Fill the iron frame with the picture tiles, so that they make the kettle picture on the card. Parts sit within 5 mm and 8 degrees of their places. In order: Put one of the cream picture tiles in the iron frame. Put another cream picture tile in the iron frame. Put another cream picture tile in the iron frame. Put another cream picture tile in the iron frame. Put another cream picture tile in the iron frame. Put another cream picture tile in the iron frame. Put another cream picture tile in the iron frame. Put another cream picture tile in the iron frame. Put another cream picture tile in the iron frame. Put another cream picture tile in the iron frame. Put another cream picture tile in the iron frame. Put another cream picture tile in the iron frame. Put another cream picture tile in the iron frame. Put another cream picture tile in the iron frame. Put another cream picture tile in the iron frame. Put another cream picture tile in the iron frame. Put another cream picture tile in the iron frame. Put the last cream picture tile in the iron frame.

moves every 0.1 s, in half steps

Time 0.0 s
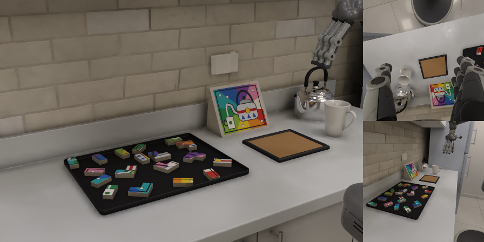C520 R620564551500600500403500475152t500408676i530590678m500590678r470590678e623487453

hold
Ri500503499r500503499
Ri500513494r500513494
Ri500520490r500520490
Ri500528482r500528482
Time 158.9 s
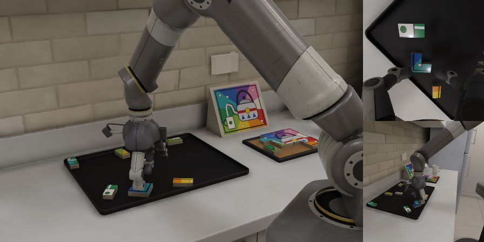C520 R473636505501600504516496599051t500462660i530624657m500536663r470625657e515508435

R493504495
R497502500
hold
R500500500
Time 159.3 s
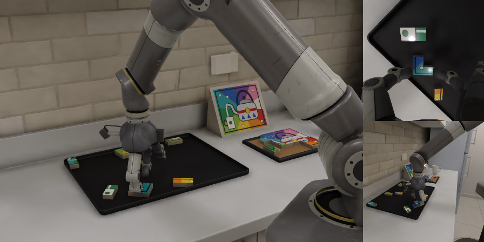C520 R472637504501600503517497599051t500462660i530624657m500536663r470625657e514509435

hold
hold
hold
R503504500
R506510501
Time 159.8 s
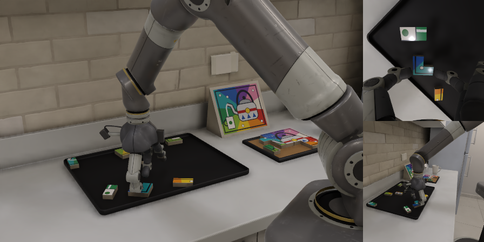C520 R473637504501600503517497599051t500462660i530624657m500536663r470625657e514509435

R506514501
R503514500
R500512500
R500510500
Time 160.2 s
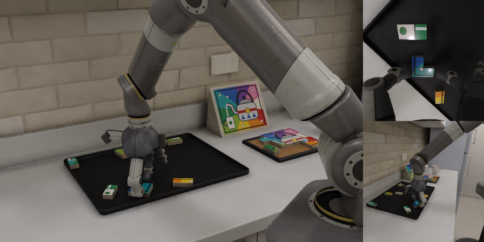C520 R473640504501600503517497599051t500462660i530624657m500536663r470625657e513510436

R500506500
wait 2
R500500500t500504498m500496498
Rt500505498m500495498
Rm500495498
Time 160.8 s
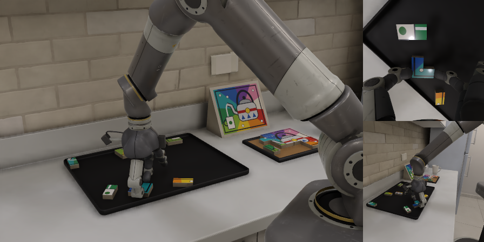C520 R473641504501600503517497599046t500464659i530624657m500534661r470625657e513510436

Rt500503499
Rt500498501m500497499
Rt500500501i500497502m500495498r500495504
Ri500495505r500493506
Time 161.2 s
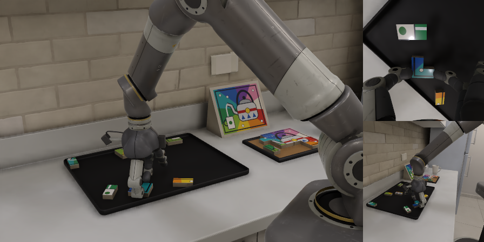C520 R473641504501600503517497599045t500464659i530622659m500532660r470623659e513510436

Rt500502499i500494505r500493506
R500500500i500492506r500492506
R500498500i500492506r500492506
R500496500r500493505
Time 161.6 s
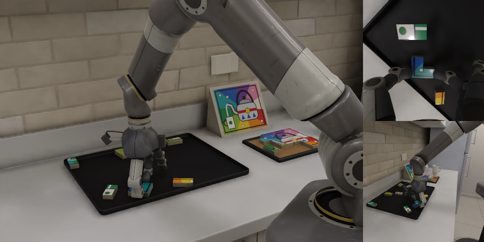C520 R473640504501600503517497599045t500463659i530614666m500532660r470613666e513510436

R500496500i500494504r500494504
R500496500
R500490500
R501482502500502500500
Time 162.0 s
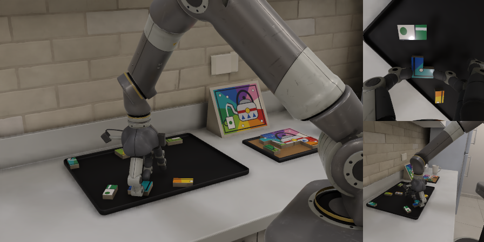C520 R473639504501600503517497599045t500463659i530609669m500532660r470609669e513509436

R509474508500508500500
R519472518500516500500
R535476531500526500500
R552480546500540500500
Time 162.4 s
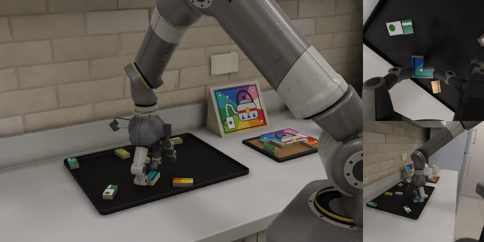C520 R479633510501600503533496594045t500463659i530609669m500532660r470609669e516507435

R570486565500554500500
R584492579500566500500
R594498589500574500500
R599500592500576500500
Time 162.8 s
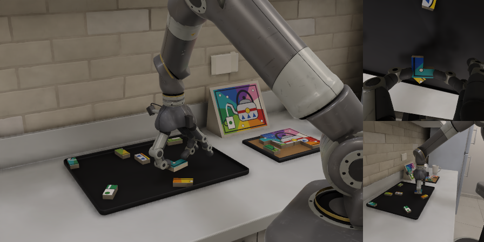C520 R498632527503600502575497566045t500463659i530609669m500532660r470609669e515510443

R599500592500576500500
R601500591502578499500
R599500592502578499500e487546567
R599500592502578499500e493552575
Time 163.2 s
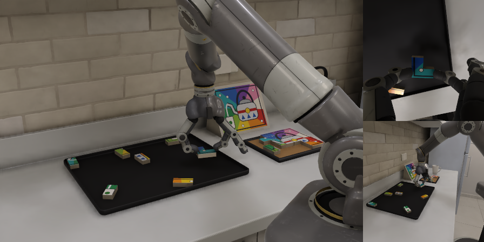C520 R520632548504600500599496511045t500463659i530609669m500532660r470609669e513518457

R599500592502576499500e504552582
R602500593503576500500e512556585
R602500593501578502500
R598502591501576502500
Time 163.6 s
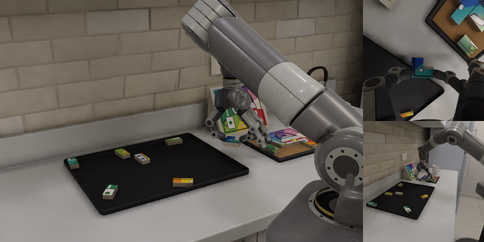C520 R542632568503600498588496452045t500463659i530609669m500532660r470609669e516531476

R592506583502570499500
R581508573502562499500
R565508558503550500500
R549508545503538500500
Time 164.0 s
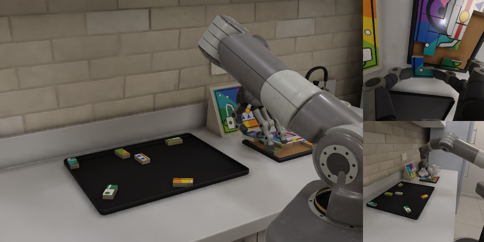C520 R559634583502600497559496419045t500463659i530609669m500532660r470609669e525543493

R531508529503526500500
R519506518502516499500
R510502510500508500500
R505500506
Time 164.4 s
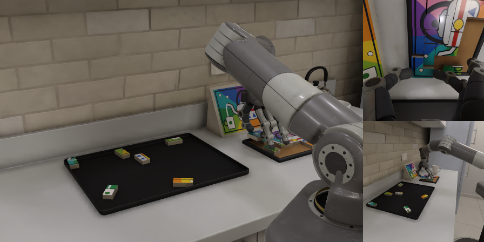C520 R563635587502600497549496413045t500463659i530609669m500532660r470609669e529547498

hold
hold
hold
hold
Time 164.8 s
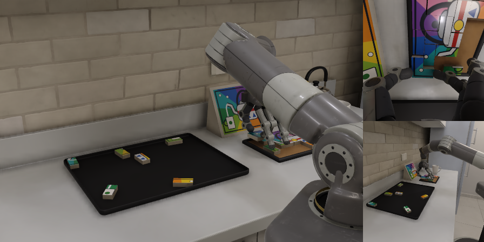C520 R563635587502600497550496413045t500463659i530609669m500532660r470609669e529548498

R502498499500502500500
hold
R500500500
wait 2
R497502500
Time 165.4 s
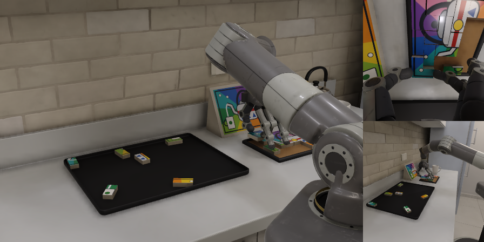C520 R563635587502600497549496413045t500463659i530609669m500532660r470609669e529548498

R494506499499502498500
R494508499
R499510498
R503510498
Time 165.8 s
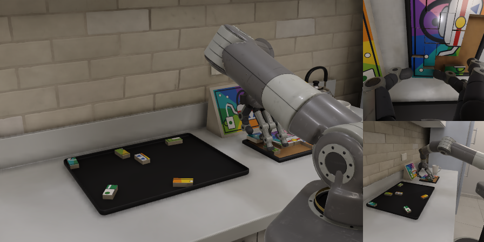C520 R562637587502600496548495412045t500463659i530609669m500532660r470609669e529549498

R504508499
R503508500
R500508500
R500506500
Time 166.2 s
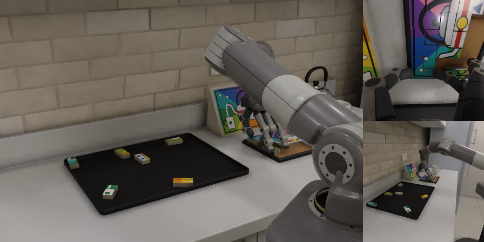C520 R563639587502600496548495412045t500463659i530609669m500532660r470609669e529550498

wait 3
R499500498t500501500m500498500
Rt500499500m500499500
Rt500499502m500502500
Rt500497504m500503500
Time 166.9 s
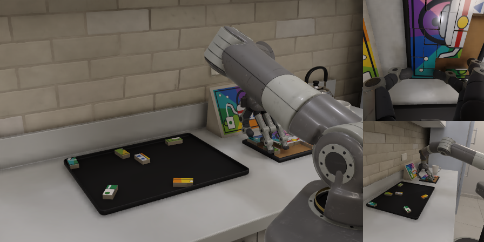C520 R563639587502600496548496412046t500463659i530609669m500532661r470609669e529550498

Ri500501499m500504501r500501499
hold
hold
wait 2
R500500500t500500499
